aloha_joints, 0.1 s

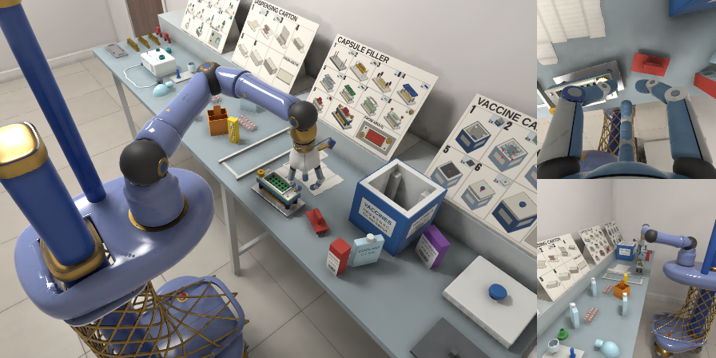R joints -35 81 -95 117 85 88 47, 459 -161 139, 10 -3 -99, -63 -77 -4, 30, tips 0 -23 146, 19 11 146, -20 11 146. Torso joints 562. Base. Camera -102 -710 906, 44 57 -69, 79 -61 0
[-0.614, 1.406, -1.659, 2.038, 1.484, 1.532, 0.823, 0.21, 0.000, -0.023, 0.146, 0.019, 0.011, 0.146, -0.020, 0.011, 0.146, 0.562, 0.000, 0.000, 0.000]

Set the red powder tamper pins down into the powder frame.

[-0.610, 1.398, -1.654, 2.044, 1.488, 1.516, 0.654, 0.21, 0.000, -0.023, 0.147, 0.020, 0.011, 0.146, -0.020, 0.011, 0.146, 0.562, 0.000, 0.000, 0.000]
